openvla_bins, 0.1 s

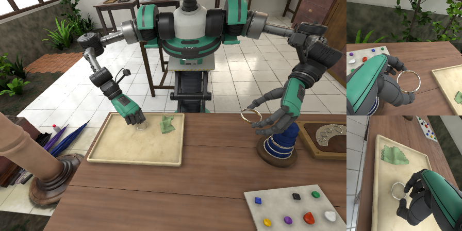R -158 25 686, 8 71 70, 81 36 -46, 6, tips 18 32 107, 18 62 107, 6 43 74, -10 40 66, -21 39 59. L 237 0 464, -65 43 62, 10 -76 64, 61, tips 15 -13 125, 21 -83 125, 4 -96 126, -12 -90 121, -28 -91 107. Base. Camera 515, -9 -71 -70

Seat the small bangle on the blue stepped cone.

128 128 128 128 128 128 16 128 128 128 128 128 128 128 128 128 128 128 128 128 128 128 143 129 125 128 128 128 123 128 128 128 128 128 128 128 128 128 128 128 128 128 128 128 128 128 128
